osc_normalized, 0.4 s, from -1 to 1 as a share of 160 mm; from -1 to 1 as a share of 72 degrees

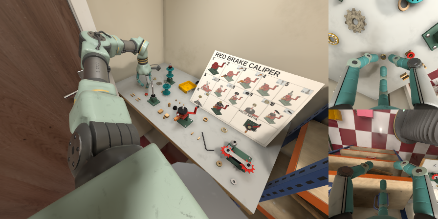R 328 -360 235, 0 0 -100, 26 96 0, 55, tips 0 -35 147, 30 18 147, -31 18 147. L 363 702 36, 0 0 -100, -10 -99 0, 28, tips 0 22 146, 19 -11 147, -19 -11 147. Base. Head 55 46. Camera 70 67 504, 40 57 -72, 82 -57 0

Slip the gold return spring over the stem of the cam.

[0.000, 0.000, 0.000, 0.000, 0.000, 0.000, 0.23, 0.000, 0.000, 0.000, 0.000, 0.000, 0.000, 0.000, 0.000, 0.000, -0.002, 0.001, -0.096, -0.001, 0.002, 0.000, 0.61, 0.000, 0.000, 0.000, 0.000, 0.000, 0.000, 0.000, 0.000, 0.000, 0.000, 0.000, 0.000, 0.000, 0.000]
